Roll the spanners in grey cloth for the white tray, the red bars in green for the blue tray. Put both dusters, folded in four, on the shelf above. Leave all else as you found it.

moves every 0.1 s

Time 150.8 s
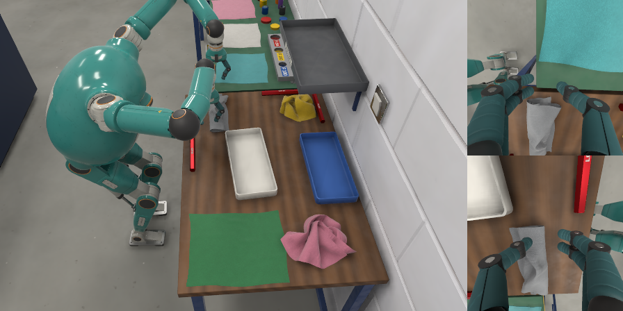C548 R474743522500600500400500493040t500471645i512528647m488528647e463683448 L480745597500600500600500507036t500527646i512474647m488474647e437668655

R501500506
R502499512i500499500
R503498519t500504499i500496499m500497499
R504498523500500499500t500502500i500498500m500498500
R505498526t500503499i500497499m500497499
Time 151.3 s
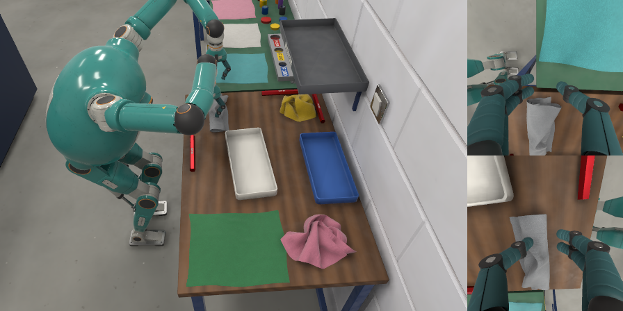C548 R475742528499600500400500493036t500473645i512526647m488526646e466683456 L480745596500600500600500507036t500527646i512474647m488474647e437668655

R505497526t500501500i500499500m500499500e508495526
R504498526t500503500i500497500m500498500
R503499524t500501501i500499501m500499501
R503501523t500502500i500498500m500498500
R503502521t500499500i500499500m500501500
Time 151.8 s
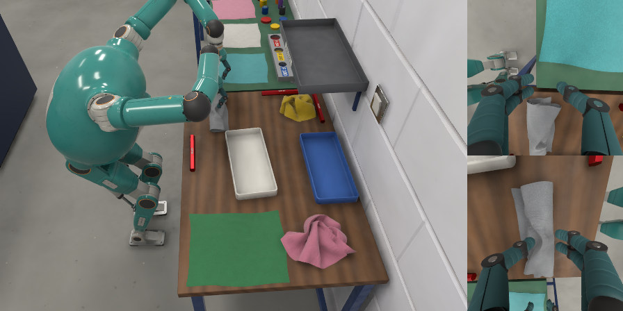C548 R478741543500600500400500493031t500475645i512524647m488524646e470682469 L479745596500600500600500507036t500527646i512474647m488474647e437668655

R502505517t500500501i500500499m500499500
R502507512t500499500i500501500
R501509506i500501500
R500510502t500501500m500501500
R500511500i500499500m500500501
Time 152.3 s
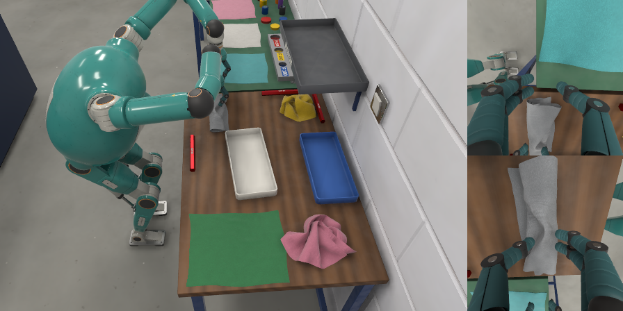C548 R479745549500600500400500493031t500475645i512524646m488523646e472685474 L480745596500600500600500507036t500527646i512474647m488474647e437668655

R500511500m500500501
R500510500m500499500
R500509500
R500506500
hold
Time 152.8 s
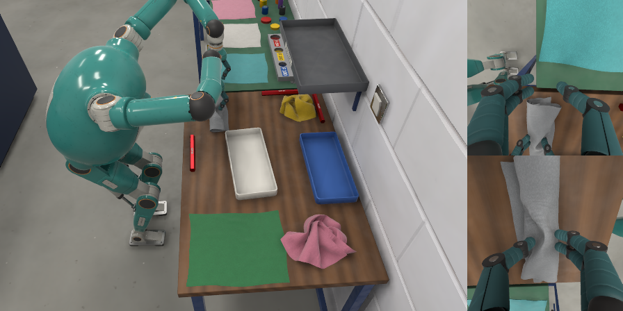C548 R479750549500600500400500493030t500476646i512523646m488523647e473688474 L480745596500600500600500507036t500527646i512474647m488474647e437668655

hold
Ri500501500
hold
Rt500504499i500498499m500497499
Rt500502500i500497500m500498500
Rt500503499i500498500m500497500
Rt500502500
Rm500499500
Rt500505499i500497499m500497499
